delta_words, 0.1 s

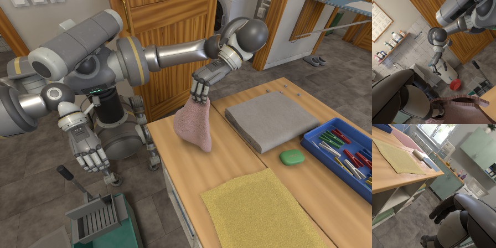R -238 452 270, 13 98 -16, 60 -21 -77, 30, tips 13 18 104, 17 61 106, 3 60 105, -11 61 103, -23 63 92. L 31 329 400, -23 96 -12, 85 26 46, 3, tips 13 -27 106, 17 -43 106, 3 -43 106, -11 -38 102, -23 -40 92. Camera 563, 0 74 67, 100 0 0

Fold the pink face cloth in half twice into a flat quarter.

R right 0 close 1t500501500i500500500r500500500l500500500 L right 0 close 2t501478492i500509496m501507497r500500500l500500500
